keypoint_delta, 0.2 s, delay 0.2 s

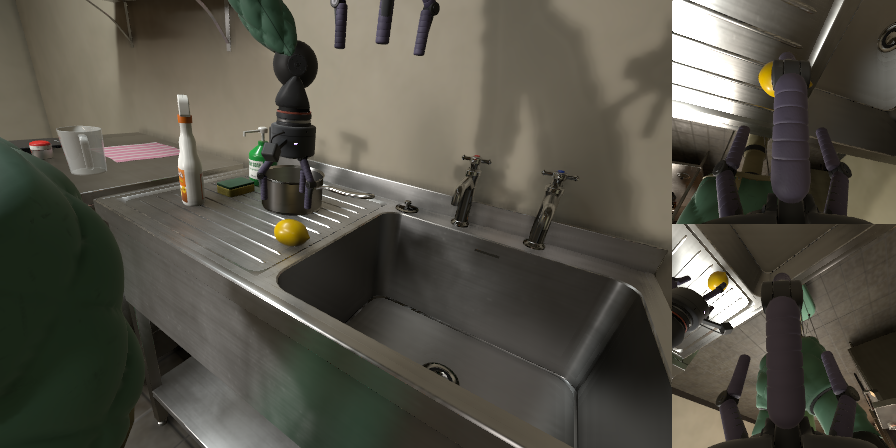R 49 -38 429, 0 100 0, 82 0 -57, 102. L -73 224 614, 0 100 0, 98 0 20, 94. Camera 610, 3 41 91, 100 -8 0

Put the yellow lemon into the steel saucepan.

R500500500500500500500500500 L500555501
